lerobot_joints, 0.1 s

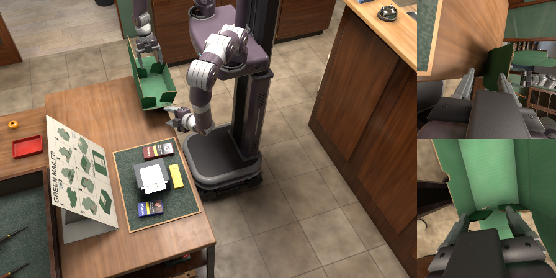R joints -7 40 4 131 -116 -14 37, 344 -106 86, -4 21 -98, 100 -6 -5, 85. L joints 49 67 8 117 -104 -63 64, 352 231 66, 45 -80 -41, -2 -46 89, 55. Torso joints 795. Base. Camera 559 1323 1270, -21 -59 -78, -94 33 0
{"right_j1.pos": -6.8, "right_j2.pos": 39.9, "right_j3.pos": 3.7, "right_j4.pos": 131.3, "right_j5.pos": -116.1, "right_j6.pos": -13.6, "right_j7.pos": 37.0, "right_grip.pos": 90, "left_j1.pos": 48.8, "left_j2.pos": 66.6, "left_j3.pos": 7.8, "left_j4.pos": 116.5, "left_j5.pos": -104.2, "left_j6.pos": -62.8, "left_j7.pos": 64.1, "left_grip.pos": 58, "t1.pos": 794.8, "forward.pos": 0.0, "left.pos": 0.0, "turn_left.pos": 0.0}

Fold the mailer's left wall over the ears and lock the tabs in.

{"right_j1.pos": -6.4, "right_j2.pos": 40.8, "right_j3.pos": 3.3, "right_j4.pos": 130.4, "right_j5.pos": -116.7, "right_j6.pos": -14.1, "right_j7.pos": 37.0, "right_grip.pos": 83, "left_j1.pos": 48.7, "left_j2.pos": 66.6, "left_j3.pos": 7.7, "left_j4.pos": 116.5, "left_j5.pos": -104.2, "left_j6.pos": -62.8, "left_j7.pos": 64.1, "left_grip.pos": 58, "t1.pos": 794.5, "forward.pos": 0.1, "left.pos": 0.0, "turn_left.pos": 0.0}
